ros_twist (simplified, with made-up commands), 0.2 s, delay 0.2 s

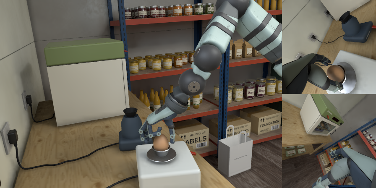R 490 29 1236, 0 0 -100, 100 0 0, 81, tips 13 -10 103, 18 89 104, 3 90 105, -11 90 102. L 343 559 1012, 0 -1 -100, -81 -58 1, 64, tips 13 -1 105, 20 -77 105, 5 -79 105, -8 -34 55. Camera -106 1023 1349, 71 -64 -29, -68 -73 -6

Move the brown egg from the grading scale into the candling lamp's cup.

right_twist: {linear: {x: 0.000, y: 0.000, z: 0.000}, angular: {x: 0.00, y: 0.00, z: 0.00}}
right_gripper: {position: 0.081}
right_thumb: {thumb_x: 0.000, thumb_y: 0.000, thumb_z: 0.000}
right_index: {index_x: 0.000, index_y: 0.000, index_z: 0.000}
right_middle: {middle_x: 0.000, middle_y: 0.000, middle_z: 0.000}
right_ring: {ring_x: 0.000, ring_y: 0.000, ring_z: 0.000}
left_twist: {linear: {x: 0.000, y: 0.000, z: -0.007}, angular: {x: 0.00, y: 0.00, z: 0.00}}
left_gripper: {position: 0.052}
left_thumb: {thumb_x: 0.000, thumb_y: -0.009, thumb_z: 0.000}
left_index: {index_x: 0.000, index_y: 0.017, index_z: 0.000}
left_middle: {middle_x: 0.000, middle_y: 0.016, middle_z: 0.000}
left_ring: {ring_x: 0.000, ring_y: 0.000, ring_z: 0.000}
